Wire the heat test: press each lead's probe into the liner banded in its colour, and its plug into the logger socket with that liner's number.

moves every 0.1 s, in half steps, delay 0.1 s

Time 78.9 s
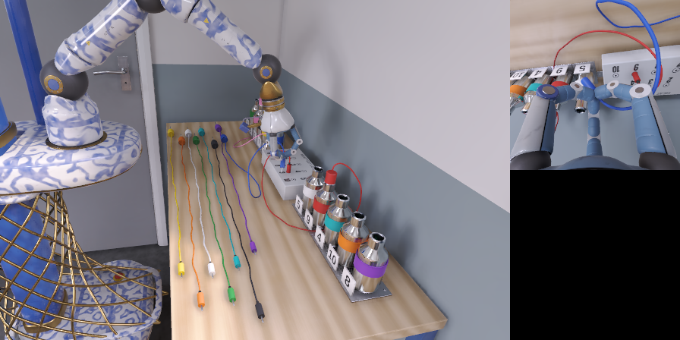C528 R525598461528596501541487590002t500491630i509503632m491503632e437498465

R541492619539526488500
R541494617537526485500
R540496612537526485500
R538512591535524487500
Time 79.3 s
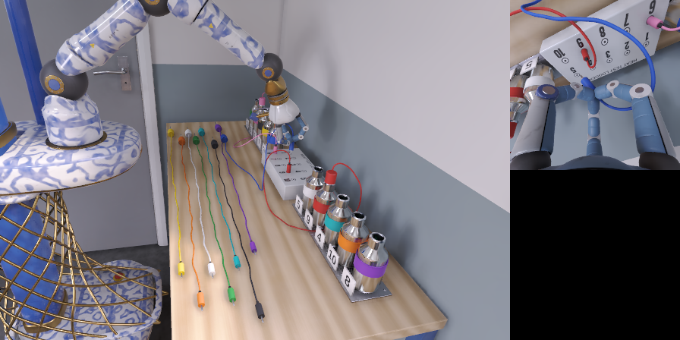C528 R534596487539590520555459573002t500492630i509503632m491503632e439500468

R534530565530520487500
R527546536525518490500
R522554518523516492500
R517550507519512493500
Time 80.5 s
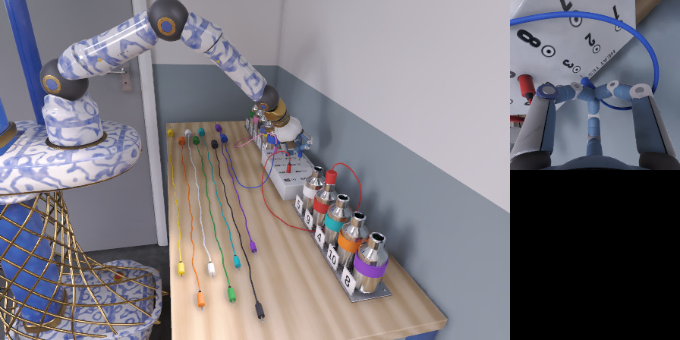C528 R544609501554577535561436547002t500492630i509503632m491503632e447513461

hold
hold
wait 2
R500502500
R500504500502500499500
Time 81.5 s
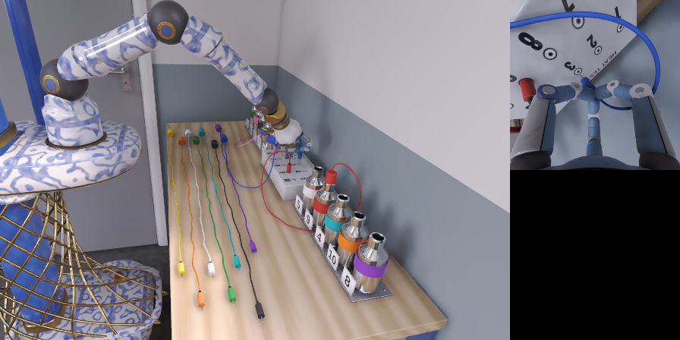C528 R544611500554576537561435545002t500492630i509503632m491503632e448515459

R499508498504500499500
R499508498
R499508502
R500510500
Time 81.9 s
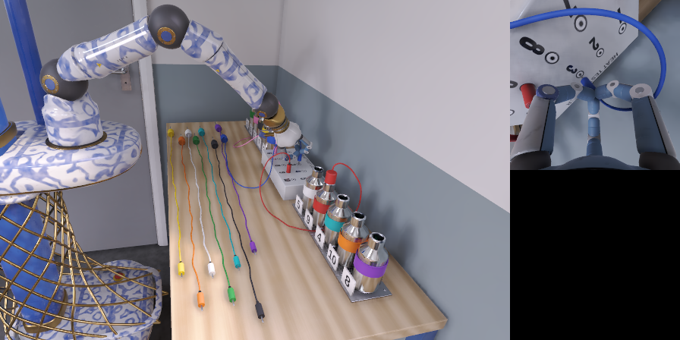C528 R544613500554575538561434544002t500492630i509503632m491503632e449517456

R500510500
R500510500
R500510500
Ri492497495
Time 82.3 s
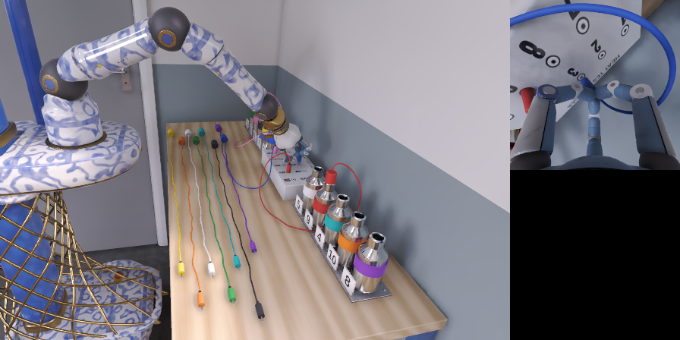C528 R544615501554575538561434544002t500492629i509503632m492504632e449518455

hold
hold
hold
R500512500
R500522500
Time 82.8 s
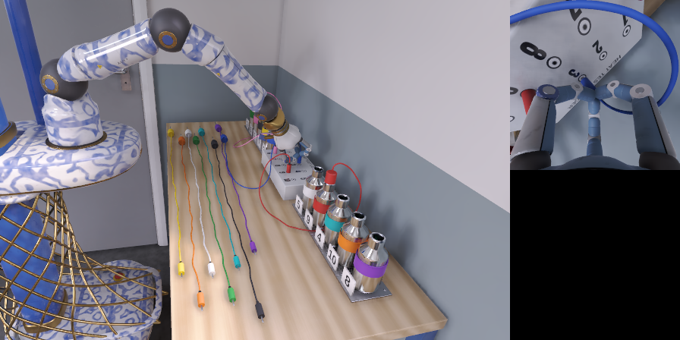C528 R544615500554575538561434544002t500492629i509503632m492504632e449519455

R498528499
R500532500
R500524500
R500520500t500500501
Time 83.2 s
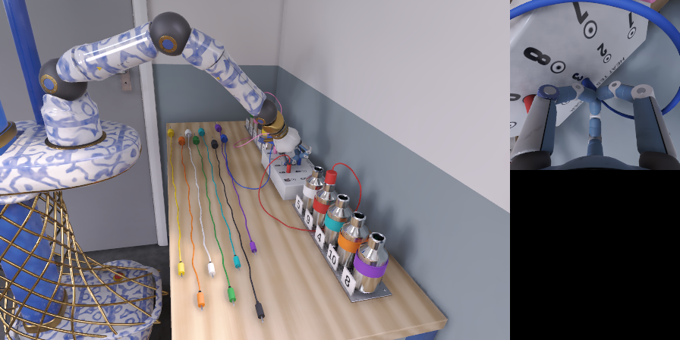C528 R543618500555574539560433543002t500494628i509506632m491506632e450521454

R501506502
R501494502
R501492502
hold
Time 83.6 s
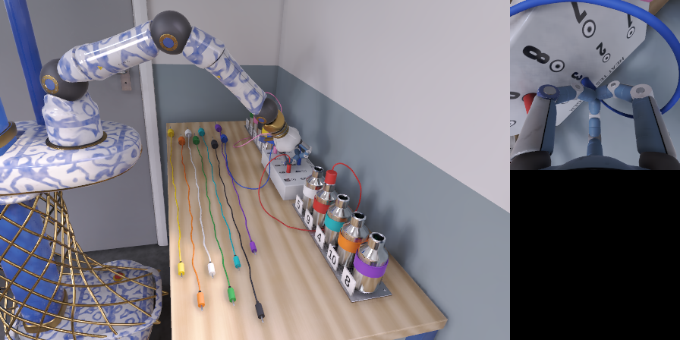C528 R544617500554575538561434544002t500492630i509504632m492504632e450520455

hold
Rm508497495
hold
R500496500t500500501i495499496m505499496
Rt500496502i501502499m499502499
Rt500493502i505505500m495505500
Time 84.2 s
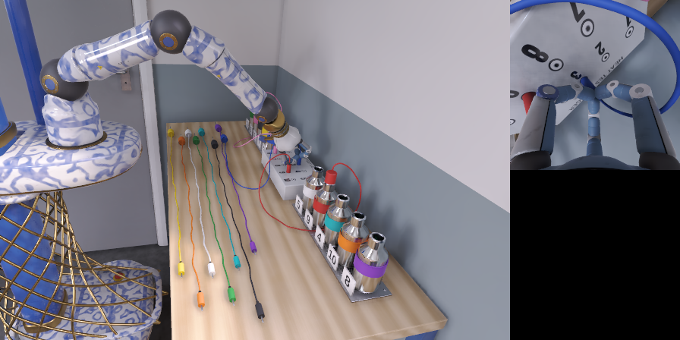C528 R544617500554575538561434544002t500491630i509503632m492503632e450519455

Rt500493502i506505500m494505500
Rt500495501i506505501m495504501
Rt500497501i503502501
Ri500501500
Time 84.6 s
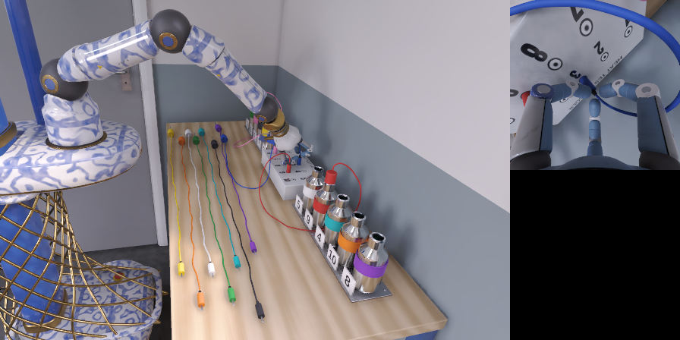C528 R544616500554575538561434544016t500485632i514508632m486508632e450519455

hold
hold
R499496498t500497500i502501500m498501500
R491480494t500495500i505503500m495503500
R482460489t500498500i503501500m498501500
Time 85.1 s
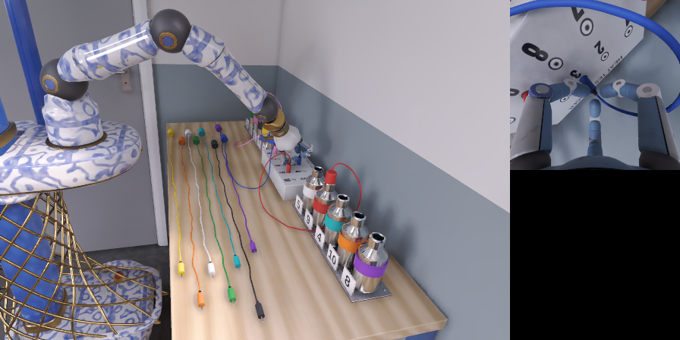C528 R543616500554575538561434544019t500482633i514509632m485508632e450519455

R469448492501504502500t500494500i506503500m494503500
R459450499504508507500t500490500i510506500m491505500
R450466518508518517500i510506500
R443482534514530526500i508505500
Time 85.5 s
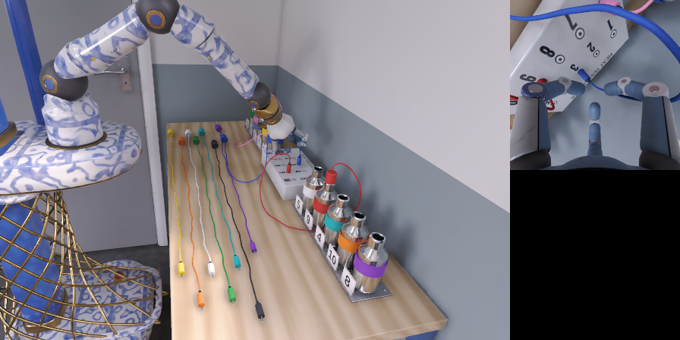C528 R536605499553576537565435539035t500474633i522513632m478512632e444509454

R437492543516536533500i503502500
R432496546518538534500
R431496550518538534500i499499500
R433498550518538534500
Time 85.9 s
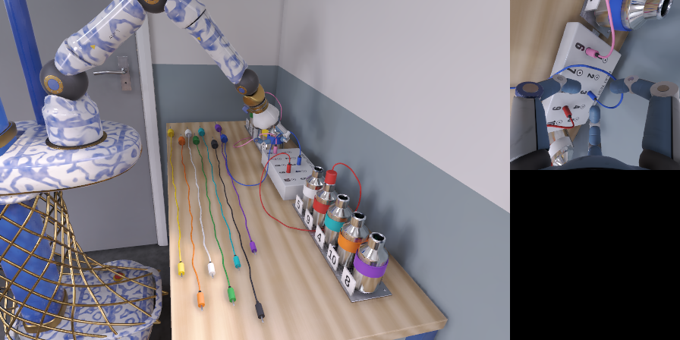C528 R521604509544583535586450510045t500470633i527516632m474515633e437499467

R433498550516538533500
R433498550516538533500e468480566
R437500551516538533500
R438502554518536534500
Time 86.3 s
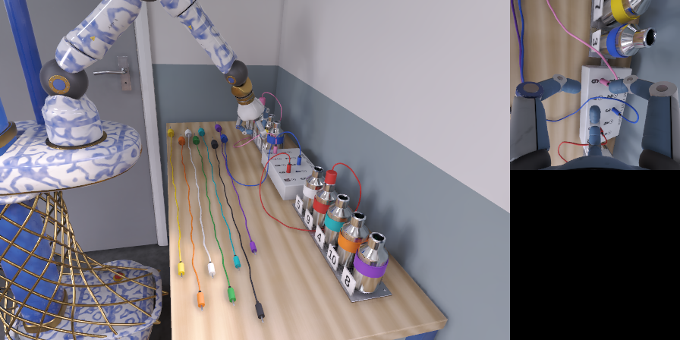C528 R506603520533588535594473478044t500470633i526515632m474515633e430493481

R441504557518536534500
R443504557518538534500
R446506562516538533500
R450508563516538533500
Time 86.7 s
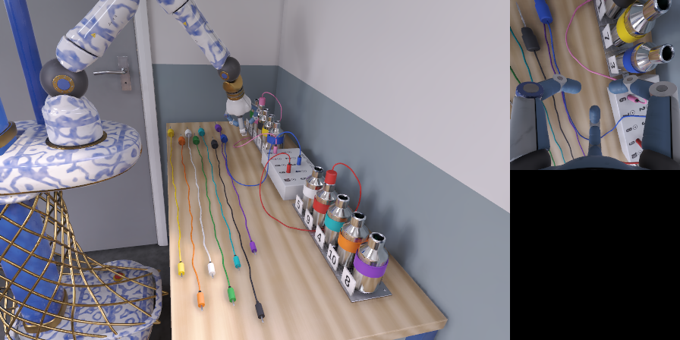C528 R493604533521589539586502450044t500470633i526515632m474515633e425491490

R451508566518538534500
R453510566518538532500
R455512569518538532500
R457512569518538532500
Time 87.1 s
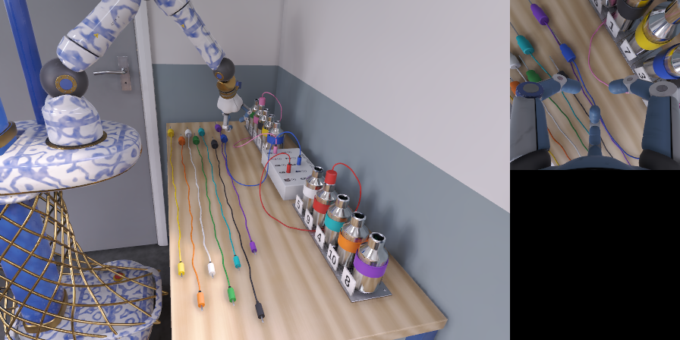C528 R482607548512588546564529429044t500470633i526515632m474515633e424492496

R460518564518536532500
R466528557518536532500
R475542545518538534500
R485554533518538532500
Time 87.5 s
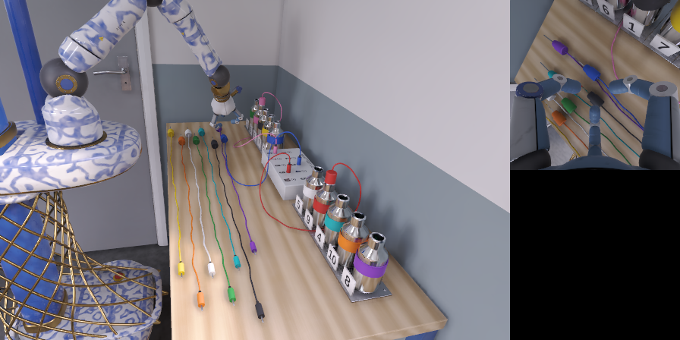C528 R473612562505583556532552421044t500470633i526515632m474515633e426496500

R494560521517534527500
R499558512515528523500e542550499
R500542506510520515500
R499526504506512510500
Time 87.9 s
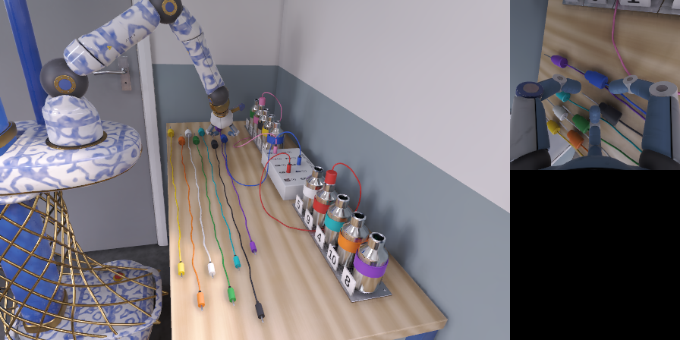C528 R472624567503577564501564423044t500470633i526515632m474515633e435507500

R499510502503504505500
R500502500
hold
hold
R502510509500498500500
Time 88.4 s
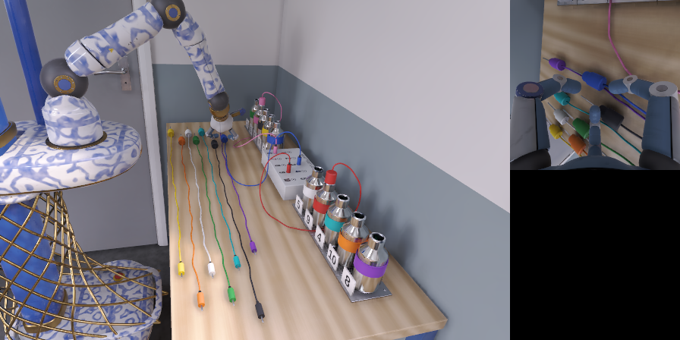C528 R472626567503576565496565424044t500470633i526515632m474515633e437510500

R503520519500494500500
R503522521500494500500
R501520519
R500520516
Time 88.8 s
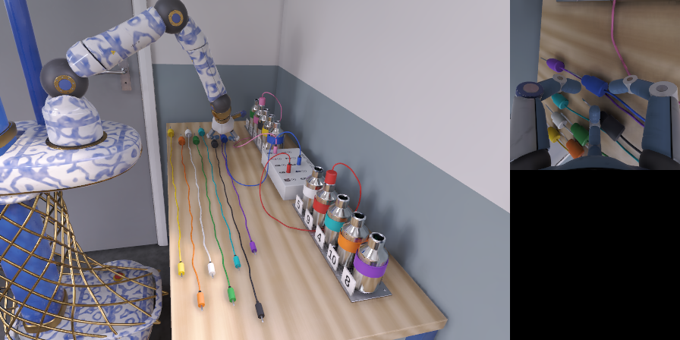C528 R472630571501576565499565424044t500470633i526515632m474514632e439514503

R502522517m501503501
R503522513501500498500
R502518509
R500514506t500504500i498499500m503503501
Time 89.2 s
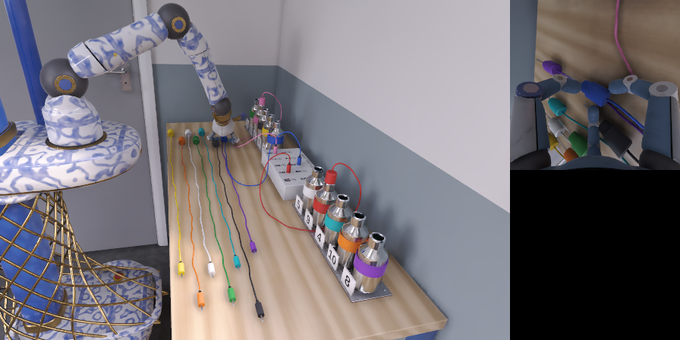C528 R472634574500576565499565424043t500470633i526515632m474511632e440518505

Rt500506500i496498501m505502502
Rt500506500m505503502
Rt500504500i496498500m505503502
Rt500503500i495498500m505503502
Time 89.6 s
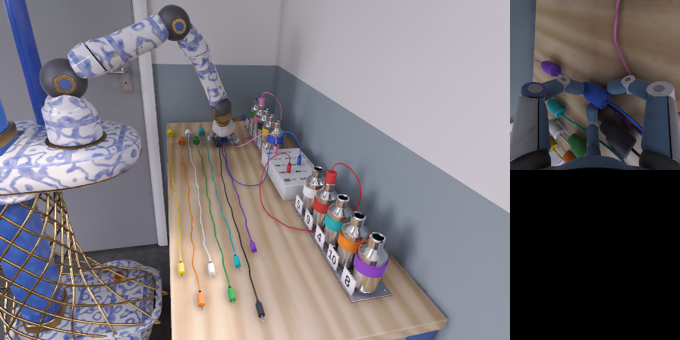C528 R472634575500576565499565424035t500475633i524513633m478507631e440518506

Rt500503500i495498500
Rt500503500i499500500m500506502
Rt500500499i497499498m503504500
Rt500503498i493497497m506502499
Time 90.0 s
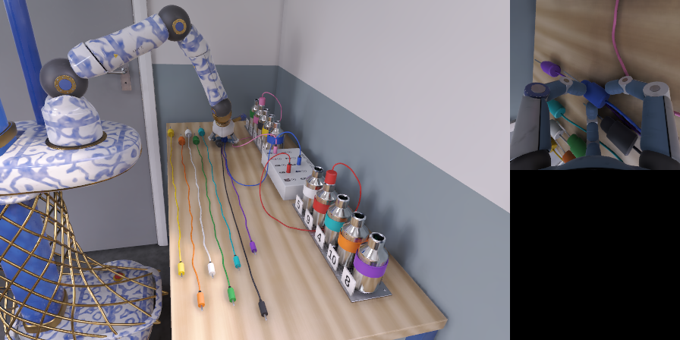C528 R472634575500576565499565424030t500477633i522512634m480506632e440519505

Rt500504497i490495495m509500497
R502508501t500505497
hold
R502508501
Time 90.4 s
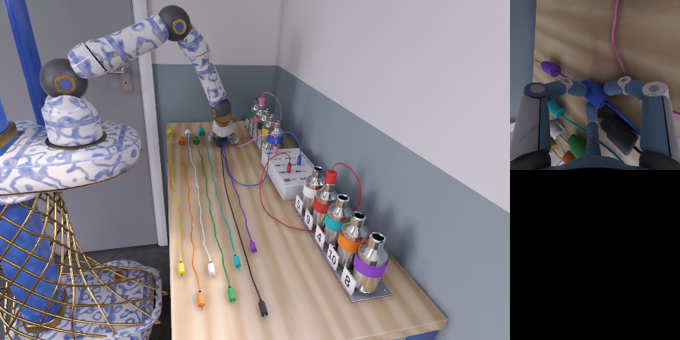C528 R472635575500576565499565424028t500478632i521511632m480505631e440519505

Rm510501497
hold
hold
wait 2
R502498501t500506497i489495494m512499495
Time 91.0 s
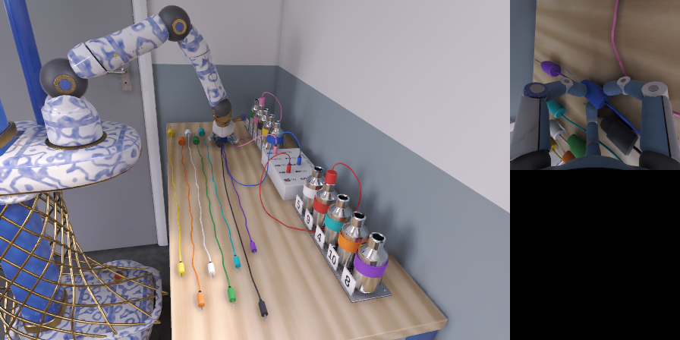C528 R472635575500576565499565424027t500478632i520510632m480505632e440519505

R502484499t500507497
R503466495m513498494
R503450490t500504498i491496496m511499495
R504434485t500503499i493497497m509499496
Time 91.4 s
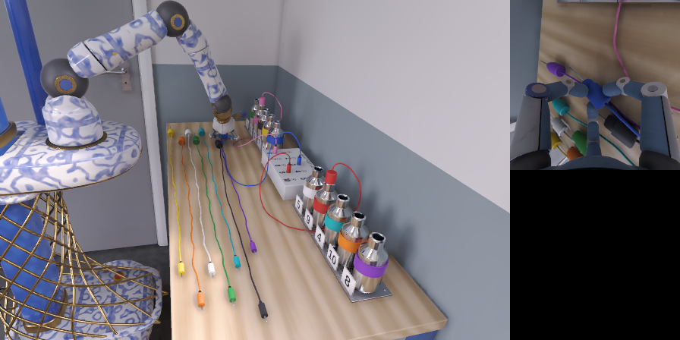C528 R473630574501576565499565424025t500480631i519510632m481507633e439516504

R509422482499498498500
R512422478490488491500i492497496m510499495
R514426479482476483500t500504498i491496496m511498495
R517426476476470475500t500505497i490496495m512497493
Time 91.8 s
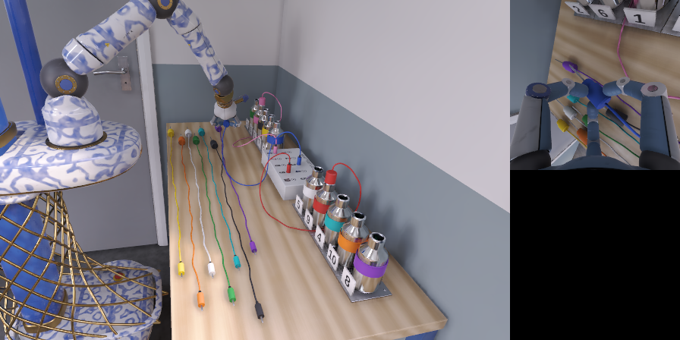C528 R475613569501579562507562422025t500481632i519510632m481507633e432504502

R520422472472468472500i490495495
R522422473472466472500
R524424473470466471500
R524426473470466471500
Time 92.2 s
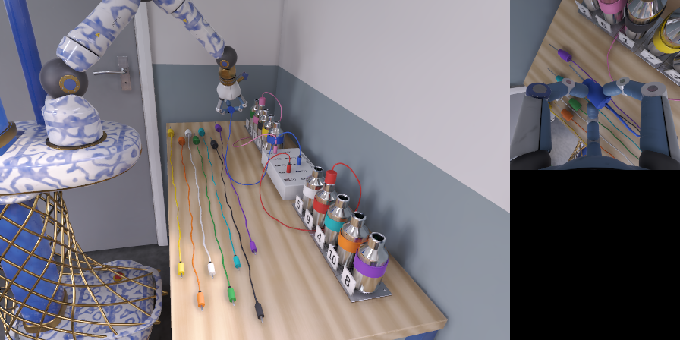C528 R479597563505589546538541417025t500481631i519510632m481507633e420494504

R526426474470466471500
R533434471471466469500
R541444472471468469500
R548456474470468471500
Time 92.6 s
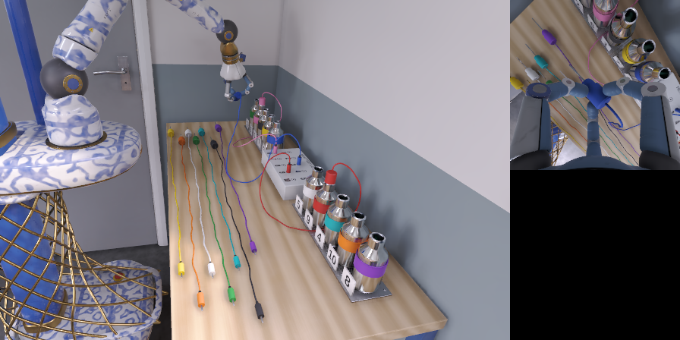C528 R486582556516594529564512424025t500481631i519510632m481507633e411489505

R557464474472466472500
R565472474472466472500
R571480474473468470500
R573488476473466470500
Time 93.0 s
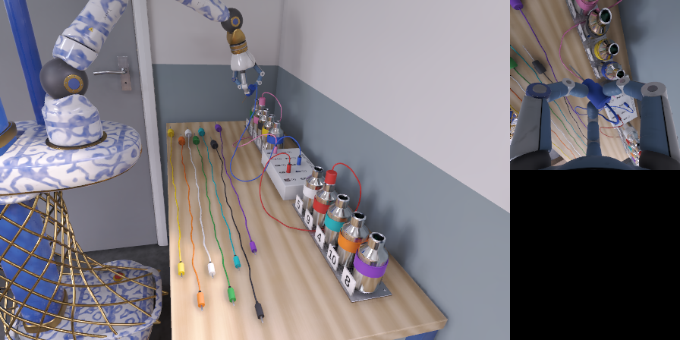C528 R499574550531594515581482444025t500481631i519510632m481507633e410489506

R575494477473466470500
R571502484473470470500
R564514494474472472500
R555524504478474475500
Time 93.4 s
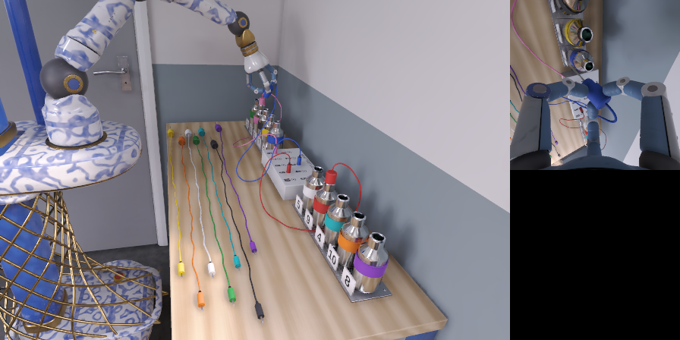C528 R516573545548587505584455471025t500481631i519510632m481507633e414494509

R547528509483476479500
R533524509488482484500
R521516506490490489500
R510508503495496495500t500504497i491496495m511498494
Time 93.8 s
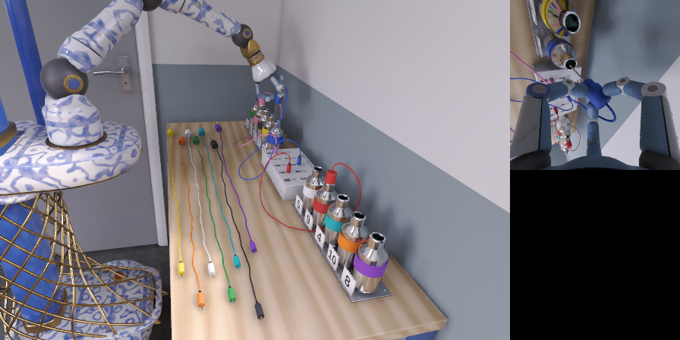C528 R525578547559581503581442490025t500481631i519510632m481507633e418500514

Rt500502498i493497496m509499495
hold
Ri493497497
hold
